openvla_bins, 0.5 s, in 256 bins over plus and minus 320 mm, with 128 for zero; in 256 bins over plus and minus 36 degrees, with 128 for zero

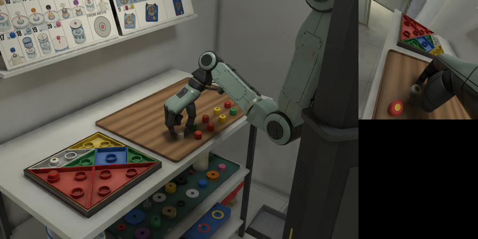R 3 43 1359, -1 88 48, -91 19 -37, 15, tips 19 32 148, 20 79 150, 8 52 89, -13 48 80. Base. Camera 718, 1 -88 -48

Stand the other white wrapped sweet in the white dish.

121 118 120 128 128 128 0 128 130 128 128 126 127 128 128 127 128 128 127 128 128 128
